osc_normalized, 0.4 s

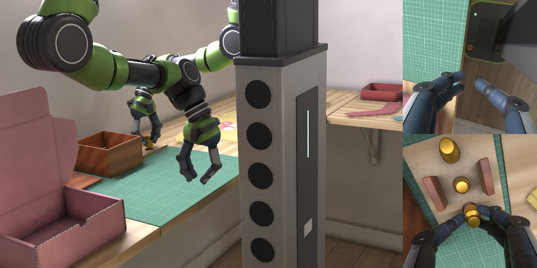R 455 -170 45, -2 -8 -100, -20 -98 9, 15, tips 0 -15 145, 12 19 147, -12 15 146. L 43 136 98, 17 1 -99, -98 -7 -17, 16, tips 0 17 146, 12 -16 147, -12 -16 147. Base. Camera -636 1081 551, 55 -78 -29, -83 -56 -6

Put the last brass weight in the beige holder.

[0.011, 0.004, -0.085, 0.000, 0.000, 0.000, 1.00, 0.000, 0.000, 0.000, 0.000, 0.000, 0.000, 0.000, 0.000, 0.000, 0.000, 0.000, 0.000, 0.000, 0.000, 0.000, 0.75, 0.000, 0.000, 0.000, 0.000, 0.000, 0.000, 0.000, 0.000, 0.000, 0.000, 0.000, 0.000]
